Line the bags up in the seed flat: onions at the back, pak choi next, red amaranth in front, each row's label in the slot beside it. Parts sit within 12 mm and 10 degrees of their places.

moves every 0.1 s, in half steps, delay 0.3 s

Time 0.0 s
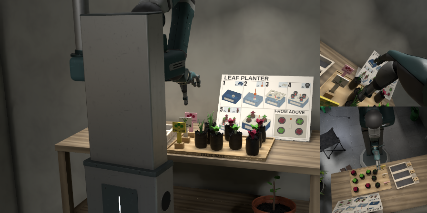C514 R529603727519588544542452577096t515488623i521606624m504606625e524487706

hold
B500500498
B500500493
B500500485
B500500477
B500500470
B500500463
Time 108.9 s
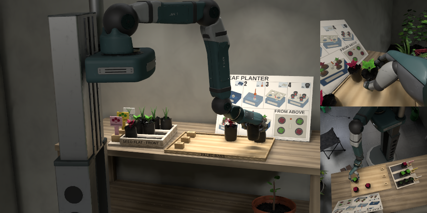C514 R589636718516568572598500479045t515516624i521575625m504576625e540516677

R407480548500480500500
R404488549500480500500
R402494548502480501500
R402498548502478501500
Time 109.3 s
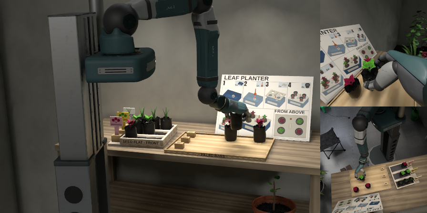C514 R571629727507568573600499491045t515516624i521575625m504576625e533507685

R402498548500478500500
R403498546499478502500
R403500546500478500500
R402500548500476500500
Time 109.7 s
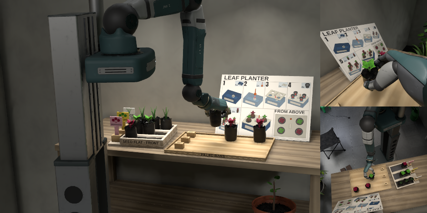C514 R550628737495568573600499507044t515516624i521575625m504576625e524506694

R402500548500476500500
R402500548502476501500
R403504546502476501500t502507499m500497499
R405508547499476502500
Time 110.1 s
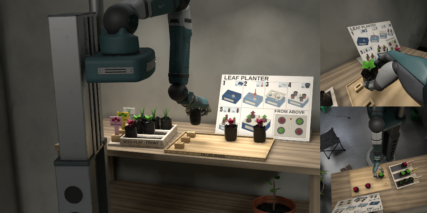C514 R529628747483568571597499524044t515516624i521575625m504576625e513506703

R410512544499478502500
R418514539500480500500
R434520530502484501500
R455522520502490501500
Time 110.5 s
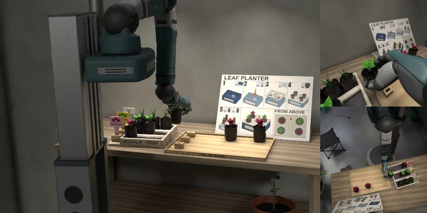C514 R509630757471568567592500540044t516517624i521575625m504575625e500508710

R475520510500494500500
R490514505
R496506501
hold
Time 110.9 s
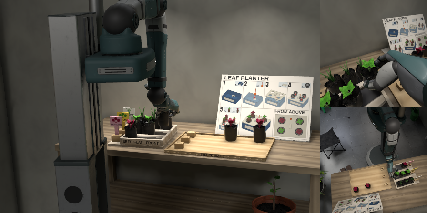C514 R499634761466568565588500547043t516517624i521575625m504575625e494513713

hold
R500500500t499506500i501495500
R500502500
R494516500500498500500
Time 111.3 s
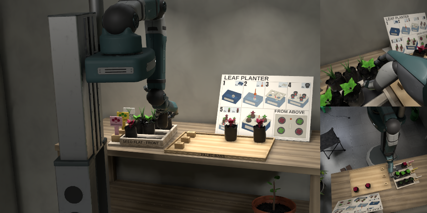C514 R499635761465568564588500548043t516517624i521575625m504575625e493514713

R489532500
R491542501
R497544501
R500536500t502507499i499497500
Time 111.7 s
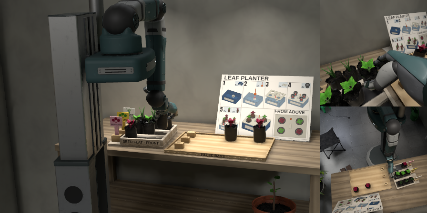C514 R497639762465568564587500549043t514517625i522574625m504575625e493517714

R501524498
R501512498
R501504498500500500500
Ri500495499
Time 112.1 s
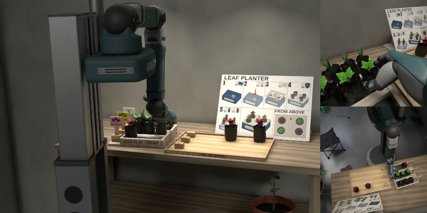C514 R497647762464568564587500549043t515517625i521575626m504575625e492525714

hold
R500500500t500504499i500496499m500499499
Rt500502500i500499500m500499500
R500502500t500499500i500502500m500501500
R500500500t500497500i500504500m500504500
R500498500t500496500i500506500m500506500
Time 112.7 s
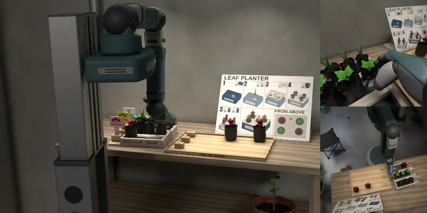C514 R497647762464568564587500549045t516516624i521575626m504575625e492526714

R500496500t500485500i500515500m500515501
R501490498t500488500i500513500m500512501
R502476494t500492500i500508500m500508500
R505458491500502500500
R513436488500504500500t499500500
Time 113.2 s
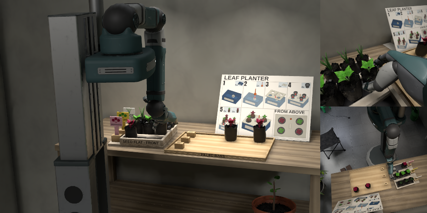C514 R497646762464568564587500549069t516504625i521589626m504588626e492525714

R521422482500506500500
R538418475500510500500
R557422471502514501500
R575438469502518501500
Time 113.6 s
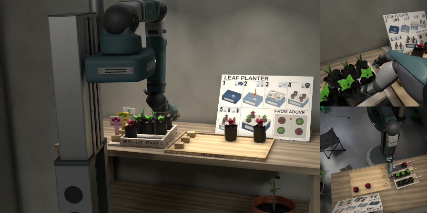C514 R500634759466568565589500546073t515503625i521591626m504590625e494512713

R588456468502522501500
R597476466502524501500
R601490466502524501500
R603500467500524500500
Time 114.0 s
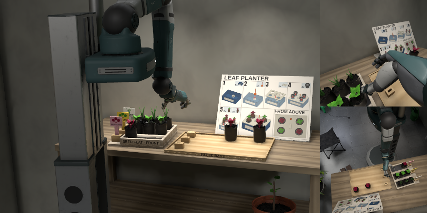C514 R515620753475567570594500534073t515503625i521591626m504590625e503499706

R605506467500524500500
R604512469502522501500
R606514470503522499500
R605516467501522498500
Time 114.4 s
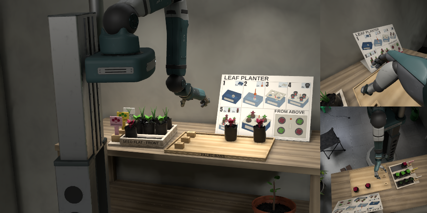C514 R537619746487567573599500517073t515503625i521591626m504590625e515499699

R605516467500522500500
R605514467502520501500
R607512468503520499500
R605514467501518498500
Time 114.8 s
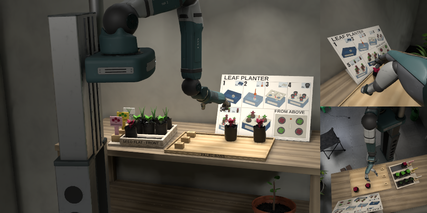C514 R559623740499566575600500501073t515503625i521591626m504590625e526503692

R605516467500518500500
R601514468500516500500
R593512471501516498500
R574510476501512498500
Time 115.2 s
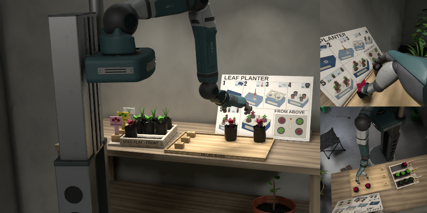C514 R582626734509565575599500488073t515503625i521591626m504590625e534508684

R558508480500510500500
R537504486500506500500
R522502491
R511500493
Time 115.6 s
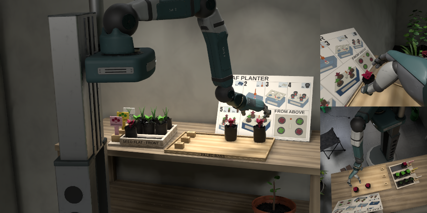C514 R598628729516565575598500479073t515503625i521591626m504590625e539513679

hold
hold
hold
R501520509t500504500i500497500m500495500
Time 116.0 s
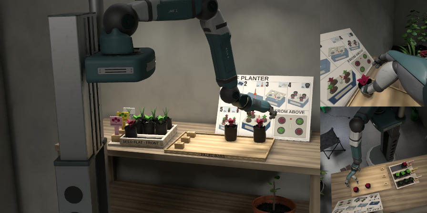C514 R601629728517565574597500477073t515503625i521591626m504590625e540514678

R504542518
R506560525500498500500t500504500i500497500m500495500
R505564527500496500500t500504500i500497500m500495500
R504560525t500504500i500497500m500495500
R503550520500498500500t500504500i500497500m500495500
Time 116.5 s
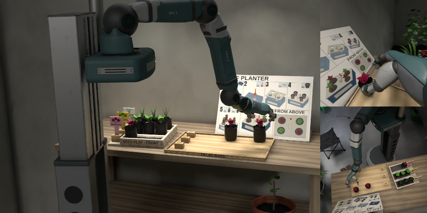C514 R602635730516564575598500478067t515506625i521588626m504586625e539523679

R504534514t500504500i500497500m500495500
R504518508t500504500i500497500m500495500
R501506503501500498500t500504500i500496500m500495500
Rt500504500i500496500m500495500
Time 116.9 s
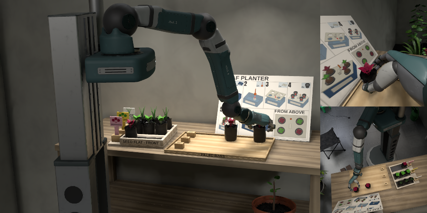C514 R603647736515564575598500481058t515510625i521585626m504580625e537535680

R501500498500500500500t500499500i500496500m501500500
Ri500495500m500501500
Ri500495500
Ri500494500
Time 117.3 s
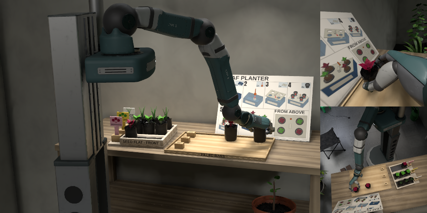C514 R603648736515564575598500481051t515512625i521580626m504576626e537537680

R500498500t500502500i500498500m500499500
R500486500t500507499i500497499m500497499
R498470499t500509499i500497499
R494448500i500495499m500497499
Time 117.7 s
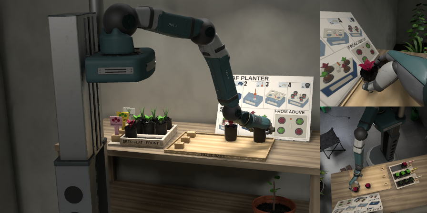C514 R603648736515564575598500481051t515510625i521576626m504577626e537537680

R487430502500498500500m500497500
R471416503500496500500
R452410504500494500500t501506500
R430420507500492500500
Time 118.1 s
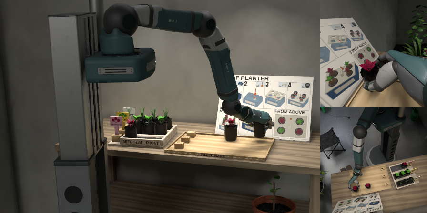C514 R602638736514564575598500481047t515513624i521575625m504575625e538526681

R412436509500490500500
R399456509500488500500
R392472511500486500500
R388486511500484500500
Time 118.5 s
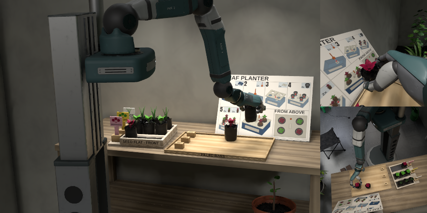C514 R588621737511564576599500486046t515514624i521575625m504575625e534506683

R385496512500484500500t501507499i500494499m500496499
R387502513502482501500
R388504511501482503500
R387506509499480502500
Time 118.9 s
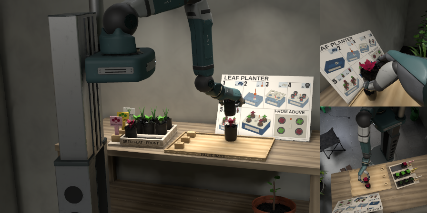C514 R565617738502564577600499497045t515514624i521574625m504574625e527499689

R388506509500480500500
R388506511500478500500
R388504511502478501500
R388504511502478501500
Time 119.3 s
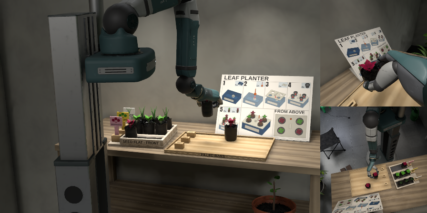C514 R541619740492564576599500511044t515514624i521573625m504573625e519499697

R388506509500476500500
R388508509500474500500
R388510509499474502500
R388514509501474503500
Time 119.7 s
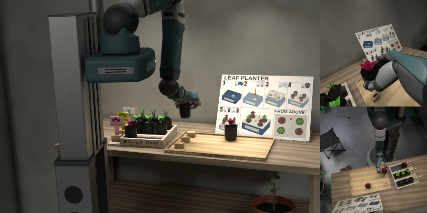C514 R518620742479564574596499527044t515515624i521573625m504573625e508501705

R391522508502474501500
R399532509500474500500
R410540508500478500500
R434544506501484503500
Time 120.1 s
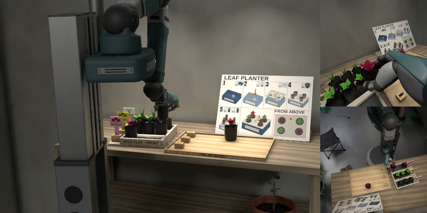C514 R494623744466564569589500545044t515515624i521573625m504573625e494506712

R461544503499490502500
R481532500
R494520500500498500500
R498510499
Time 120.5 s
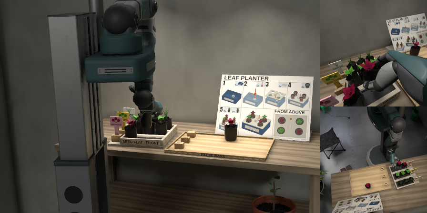C514 R480632745457564564583500556044t515515624i521573625m504573625e484516716

hold
hold
R496516501500498500500
R492532504
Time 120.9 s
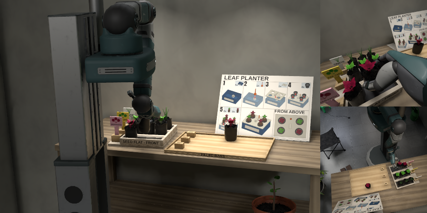C514 R479635745457564564583500556044t515515624i521573625m504573625e483519716

R493542502
R498544499
R501536498
R501524498
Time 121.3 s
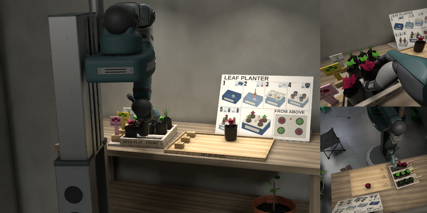C514 R477641746456564563582500557044t515515624i521573625m504573625e482525716

R500512500
hold
hold
hold
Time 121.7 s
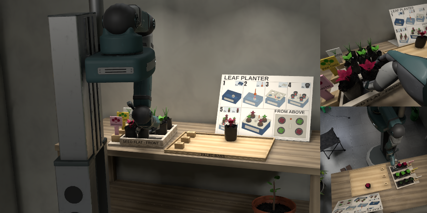C514 R477647746456564563582500557044t515515624i521573625m504573625e482530716

R500502500t501503500i500498500m500499500
Rt500499500i500500501m500499500
Rt500498500i500502500m500502500
R501498498t499496500i500504500m500505500
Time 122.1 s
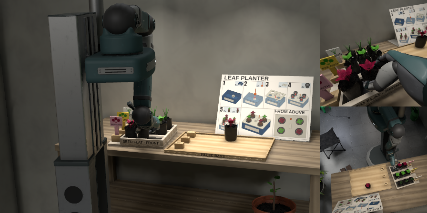C514 R477647746456564563582500557044t516515624i521573625m504573625e482531716

R501494498t499490500i500513499m500514500
R500490500t499488500i500516500m500516500
R501478496t500493500i500512500m500511500
R505460493t500498500i500505500
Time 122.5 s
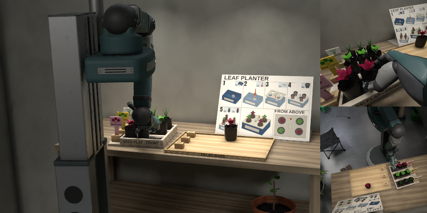C514 R478647745456564563582500557054t515510624i521579625m504579625e482530716

R512438491500504500500
R519424490500506500500
R529416489500508500500
R546414491500512500500
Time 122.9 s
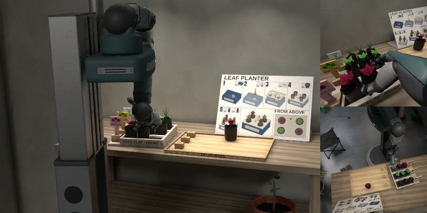C514 R479638744457564564583500556072t515503624i521590625m504590625e483522716

R565424497498516499500
R580442503498518499500
R590464509499520497500
R597480513499520497500
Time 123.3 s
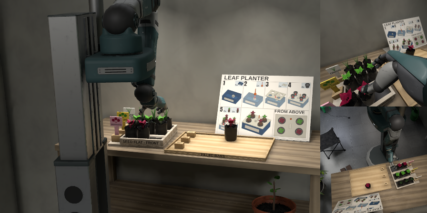C514 R489621743463565566587500549072t515503624i521590625m504590625e490504713

R603494515498520499500
R605502514496520499500
R605508508496520499500
R605508503496520499500
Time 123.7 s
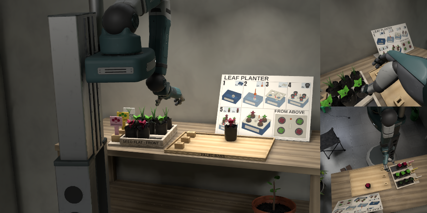C514 R509616745474566570594500535072t515503624i521590625m504590625e502496706

R605508497496518499500
R607506491496518499500
R606506482496518499500
R603508473496518499500
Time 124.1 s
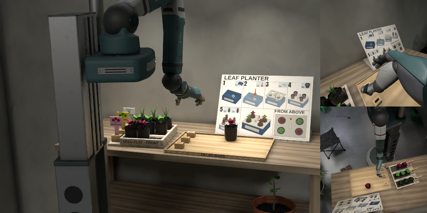C514 R532618747484568571598500522072t515503624i521590625m504590625e512496700

R601510466496518499500
R598512463496518499500
R593518465496516499500
R583524470496514499500
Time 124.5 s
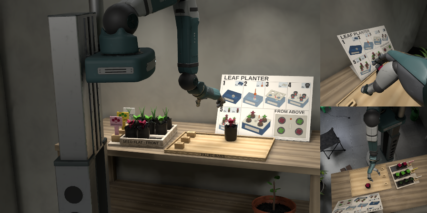C514 R554620742494570571600500508072t515503624i521590625m504590625e522497693

R562530480498510499500
R539530491498506499500
R520526498
R508516501
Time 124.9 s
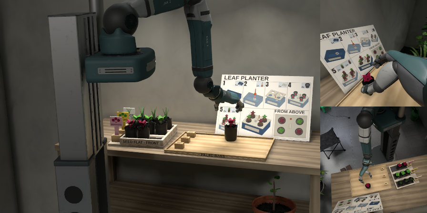C514 R571625737501572570600500498072t515503624i521590625m504590625e530503688

R504508499
hold
hold
hold
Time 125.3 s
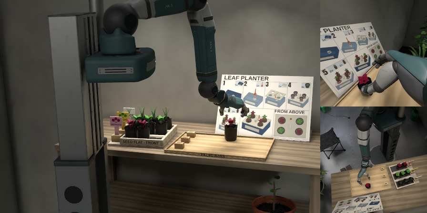C514 R573629737502572569600500498072t515503624i521590625m504590625e531507688

R499518508t500506500i500495500m500495500
R498540516500498500500
R498558525500496500500t500506500i500495500m500495500
R499564527500496500500t500505500i500495500m500495500
R500560523t500505500i500495500m500495500
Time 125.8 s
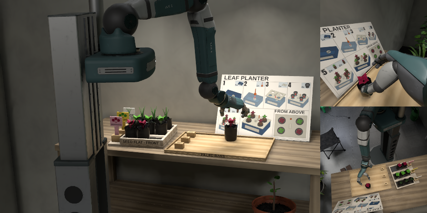C514 R573631738501572569600500498067t515506624i521588625m504587625e531511689

R500550519500498500500t500505500i500495500m500495500
R500534513500498500500t500504500i500495500m500495500
R500518506t500504500i500495500m500495500
Rt500499500i500499500m500495500
